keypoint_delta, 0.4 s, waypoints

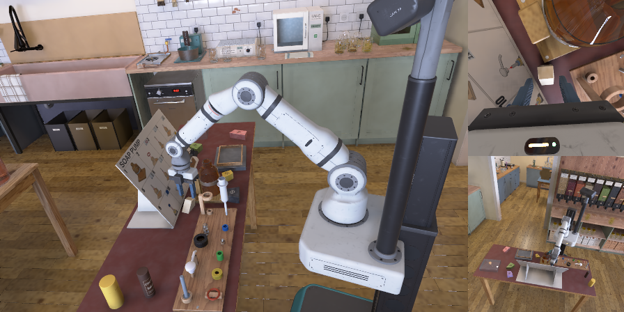R -263 779 1035, 0 100 0, 91 0 -41, 49. Base. Camera 850, -5 51 86, 100 9 0

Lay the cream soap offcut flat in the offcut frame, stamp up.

R500532500500500500500500500
